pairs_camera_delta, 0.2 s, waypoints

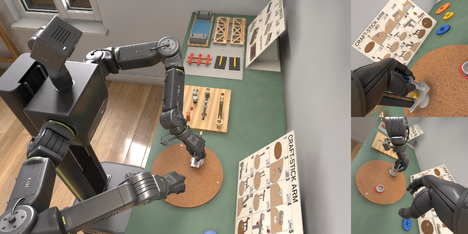R -12 234 869, 6 64 77, 71 -57 42, 47, tips 13 10 104, 20 69 106, 5 69 105, -9 34 55, -18 33 50. L 83 160 1085, 12 63 76, -85 -33 41, 7, tips 11 -29 103, 19 -48 105, 4 -49 105, -9 -36 47, -18 -35 43. Base. Camera 1014, -5 -64 -77

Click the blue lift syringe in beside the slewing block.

R: position x=+1 y=+0 z=+0 rotation rx=-0.1 ry=-0.1 rz=+0.1 grip=+1 thumb thumb_x=+0 thumb_y=+0 thumb_z=+0 index index_x=+0 index_y=+0 index_z=+0 ring ring_x=+0 ring_y=+0 ring_z=+0 little little_x=+0 little_y=+0 little_z=+0 | L: position x=+0 y=+6 z=+8 rotation rx=+0.2 ry=-0.3 rz=+0.2 grip=-7 thumb thumb_x=+6 thumb_y=-34 thumb_z=-19 index index_x=-3 index_y=+19 index_z=-9 middle middle_x=-1 middle_y=+20 middle_z=-12 ring ring_x=+0 ring_y=+0 ring_z=+0 little little_x=+0 little_y=+0 little_z=+0 | base forward=+0 left=+0 turn_left=+0.0
